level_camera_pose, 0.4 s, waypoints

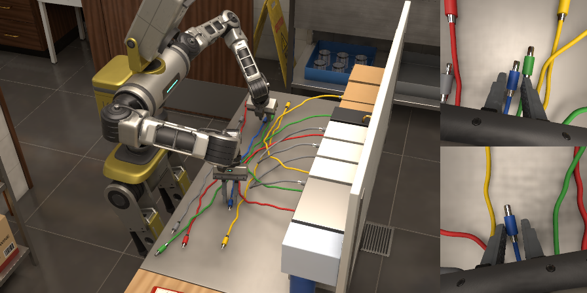R -18 1278 1345, -5 91 -42, -99 0 12, 23. L 128 1271 1800, 16 90 40, 93 0 -37, 23. Base. Camera 1297, -2 62 79, 100 4 0
R496820586495591458401500512023 L532818700516590540593500463023 B500500500

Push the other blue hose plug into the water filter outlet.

R495820586494591458401500513023 L529818701516591539592500462023
